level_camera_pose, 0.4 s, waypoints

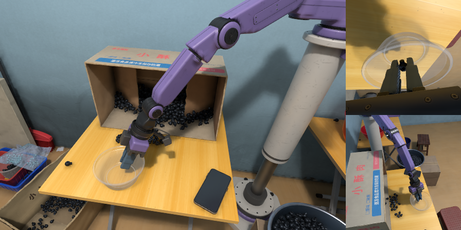R -128 492 425, -40 91 -13, 26 -2 -97, 16. Camera 546, 3 57 82, 100 -5 0
R468623356460591487526498403016

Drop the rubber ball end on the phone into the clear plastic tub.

R468623356460591486526497404045
